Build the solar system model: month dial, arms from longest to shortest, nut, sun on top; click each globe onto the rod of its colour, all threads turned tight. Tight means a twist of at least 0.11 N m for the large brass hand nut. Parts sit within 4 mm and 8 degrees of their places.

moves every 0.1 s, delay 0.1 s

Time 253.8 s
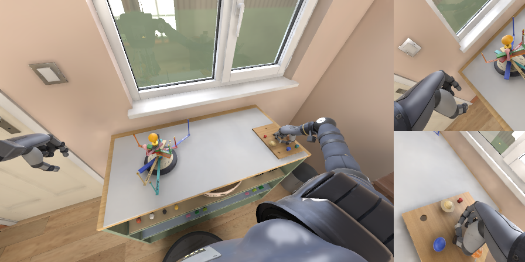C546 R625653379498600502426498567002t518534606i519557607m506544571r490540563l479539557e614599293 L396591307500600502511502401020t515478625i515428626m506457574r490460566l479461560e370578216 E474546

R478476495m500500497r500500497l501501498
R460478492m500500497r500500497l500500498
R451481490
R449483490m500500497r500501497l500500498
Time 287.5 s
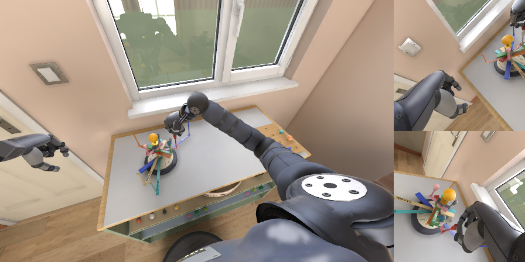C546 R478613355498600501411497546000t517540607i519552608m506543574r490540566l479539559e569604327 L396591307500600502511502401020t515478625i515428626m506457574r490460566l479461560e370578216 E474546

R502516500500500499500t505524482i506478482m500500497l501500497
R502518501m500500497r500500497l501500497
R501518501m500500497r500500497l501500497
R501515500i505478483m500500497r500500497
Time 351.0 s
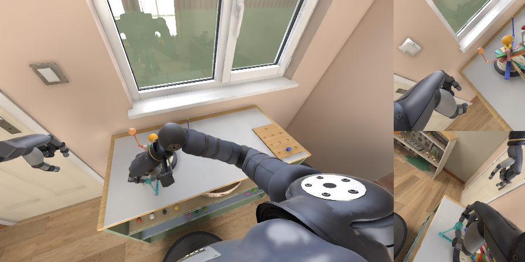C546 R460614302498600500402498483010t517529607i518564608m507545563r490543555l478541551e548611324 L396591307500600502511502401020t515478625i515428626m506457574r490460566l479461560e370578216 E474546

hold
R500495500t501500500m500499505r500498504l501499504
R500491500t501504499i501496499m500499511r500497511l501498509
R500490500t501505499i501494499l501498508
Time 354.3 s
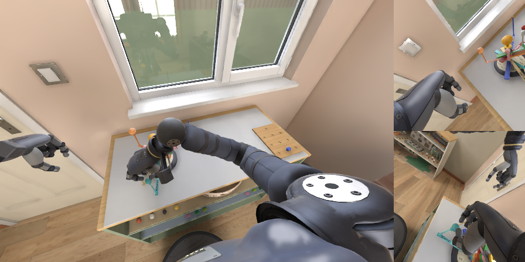C546 R461610302498600500402498483006t517532606i518562608m506543574r490540566l479539559e546609326 L396591307500600502511502401020t515478625i515428626m506457574r490460566l479461560e370578216 E474546

R527501523500501500500
R536505532500502500500t500496500i499503500e544499497
R541507536500504500500t500490501i499509500e550499493
R542509537500506500500
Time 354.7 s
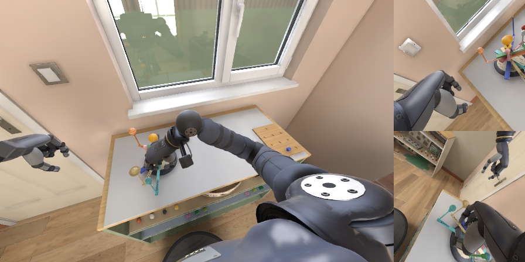C546 R475611315498600500401498486012t517528607i517566608m506543574r490540566l479539559e565608325 L396591307500600502511502401020t515478625i515428626m506457574r490460566l479461560e370578216 E474546

R543510535500507500500t499494500
R544510533500508499500
R547510529500508499500
R549510526500508500500
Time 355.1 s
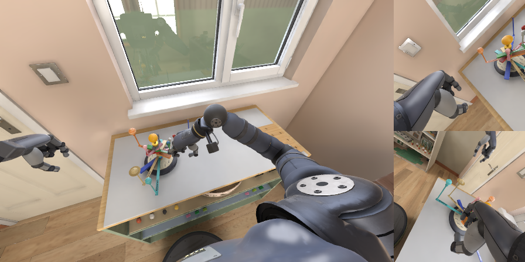C546 R492615328498600500400498496020t516522607i517571608m506543574r490540566l479539559e583605321 L396591307500600502511502401020t515478625i515428626m506457574r490460566l479461560e370578216 E474546

R550509523500508500500
R551509521500508500500
R552510519500507499500e547470470
R552509517500507499500e542467469
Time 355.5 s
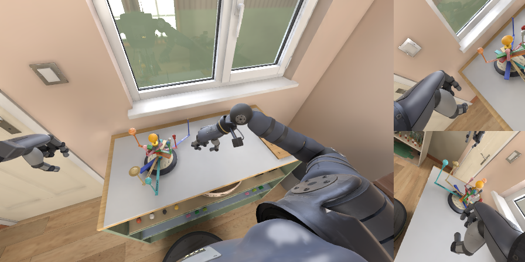C546 R514619338498600500400498508020t516522607i517571608m506543574r490540566l479539559e606595310 L396591307500600502511502401020t515478625i515428626m506457574r490460566l479461560e370578216 E474546

R550508514501507500500e532480465
R548508512500507500500e521497464
R549509511500507499500e513509463
R553510511500508499500
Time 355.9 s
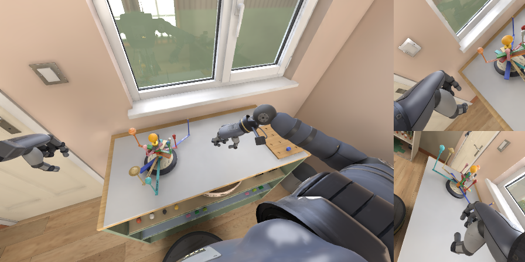C546 R535622345498600501402497518020t516522607i517571608m506543574r490540566l479539559e620587295 L396591307500600502511502401020t515478625i515428626m506457574r490460566l479461560e370578216 E474546

R555510511500508499500
R556510510499508499500
R555510510499508499500
R555510510499508499500
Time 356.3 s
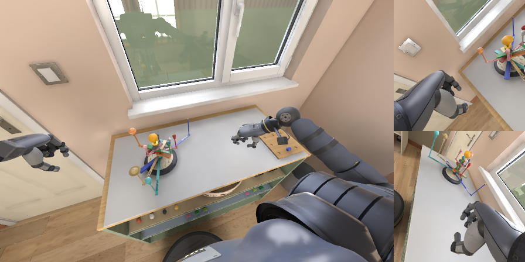C546 R562626350498600501405498531020t516522607i517571608m506543574r490540566l479539559e622594277 L396591307500600502511502401020t515478625i515428626m506457574r490460566l479461560e370578216 E474546

R555510510500508500500
R555510510500508500500
R555511510499508499500
R554510511499508499500e502497497
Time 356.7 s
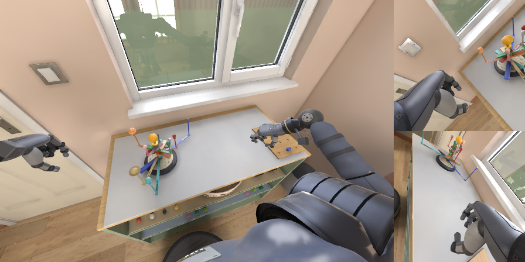C546 R583630355498600502409497541020t516522607i517571608m506543574r490540566l479539559e622597272 L396591307500600502511502401020t515478625i515428626m506457574r490460566l479461560e370578216 E474546

R554511511500508499500e502496500
R554511511500508499500e501497503
R554512510500507500500e501496508
R553514510500506500500
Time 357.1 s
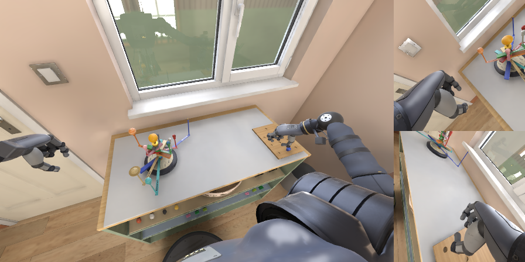C546 R609635360498600501415497552020t516522607i517571608m506543574r490540566l479539559e623595273 L396591307500600502511502401020t515478625i515428626m506457574r490460566l479461560e370578216 E474546

R550517510500505499500
R545520510500504499500
R533520507
R517519504
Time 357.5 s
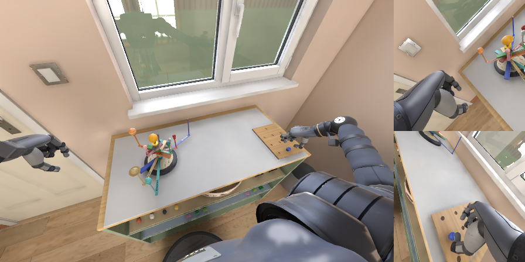C546 R627642364498600501418497557020t516522607i517571608m506543574r490540566l479539559e622594278 L396591307500600502511502401020t515478625i515428626m506457574r490460566l479461560e370578216 E474546

R506514501
hold
hold
R499501500
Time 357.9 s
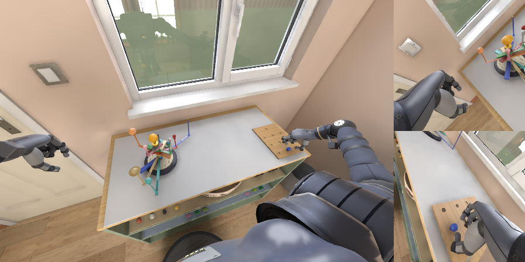C546 R630647364498600502418498557020t516522607i517571608m506543574r490540566l479539559e622594282 L396591307500600502511502401020t515478625i515428626m506457574r490460566l479461560e370578216 E474546

R499506500
R499511499
R499513499
R500512500
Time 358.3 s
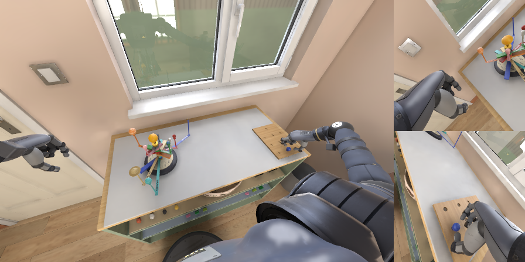C546 R630650364498600501418498557020t516522607i517571608m506543574r490540566l479539559e621595282 L396591307500600502511502401020t515478625i515428626m506457574r490460566l479461560e370578216 E474546

R500507500
hold
hold
Rt501504500i501496500
R500500500t501505500i501495500
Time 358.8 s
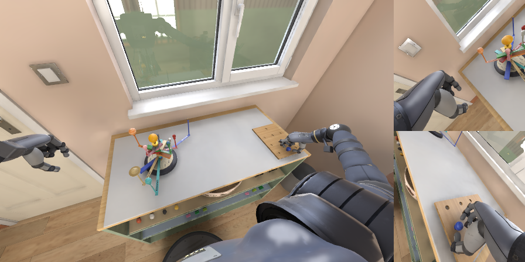C546 R630652364498600502418498557020t516522607i517571608m506543574r490540566l479539559e620596282 L396591307500600502511502401020t515478625i515428626m506457574r490460566l479461560e370578216 E474546

hold
Ri500495500
Rt500502500i500495500
Ri500495500
